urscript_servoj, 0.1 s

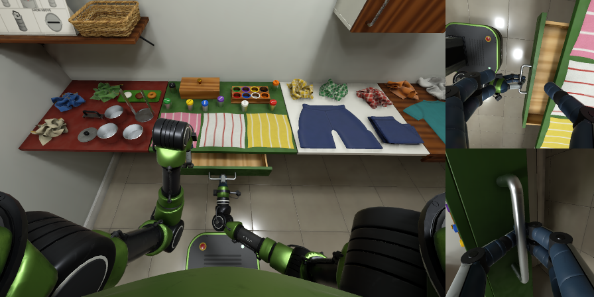R joints -57 -12 79 -114 -65 -59, 454 -1 722, 87 0 -50, -50 0 -87, 0, tips 0 -4 143, 12 1 145, -12 1 145. L joints -18 8 142 -13 -112 -170, 430 129 1004, 0 0 -100, 100 0 0, 66, tips 0 42 145, 12 -40 147, -12 -40 147. Torso joints 573. Base. Head 0 57. Camera 103 1 1565, 54 0 -84, 0 -100 0
servoj([-0.9934, -0.2016, 1.3742, -1.9913, -1.1307, -1.0243]) # right
rq_move(255) # right
set_thumb([0.000, -0.004, 0.143]) # right
set_index([0.012, 0.001, 0.145]) # right
set_middle([-0.012, 0.001, 0.145]) # right
servoj([-0.3215, 0.1435, 2.4854, -0.2215, -1.9506, -2.9741]) # left
rq_move(122) # left
set_thumb([0.000, 0.042, 0.145]) # left
set_index([0.012, -0.040, 0.147]) # left
set_middle([-0.012, -0.040, 0.147]) # left
set_torso([0.573])
set_base([0.000, 0.000, 0.0000])
set_head([0.0014, 1.0020])

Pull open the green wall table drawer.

servoj([-1.1089, -0.2477, 1.4174, -1.9306, -1.2303, -1.0657]) # right
set_thumb([0.000, 0.014, 0.133]) # right
set_index([0.012, -0.013, 0.137]) # right
set_middle([-0.012, -0.013, 0.137]) # right
servoj([-0.3226, 0.1428, 2.4866, -0.2225, -1.9506, -2.9739]) # left
rq_move(121) # left
set_thumb([0.000, 0.043, 0.145]) # left
set_index([0.012, -0.040, 0.146]) # left
set_middle([-0.012, -0.040, 0.146]) # left
set_base([0.000, 0.000, -0.0001])
